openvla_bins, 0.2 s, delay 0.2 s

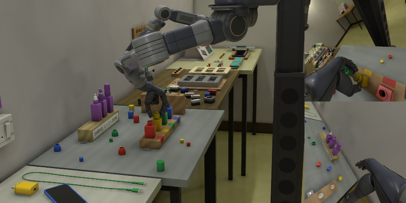R -53 -189 1991, 4 97 26, -98 8 -18, 96, tips 15 -12 123, 21 106 124, 4 106 125, -13 107 122, -28 104 102. L 15 45 1665, 3 97 25, -81 17 -55, 35, tips 15 -22 124, 23 -72 125, 6 -72 125, -10 -41 65, -22 -40 58. Base. Camera 576, -4 -96 -26

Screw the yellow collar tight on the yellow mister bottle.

128 128 128 128 128 128 255 128 128 128 128 128 128 128 128 128 128 128 128 128 128 128 128 128 128 126 97 119 93 128 128 128 128 128 128 128 128 128 128 128 128 128 128 128 128 128 128
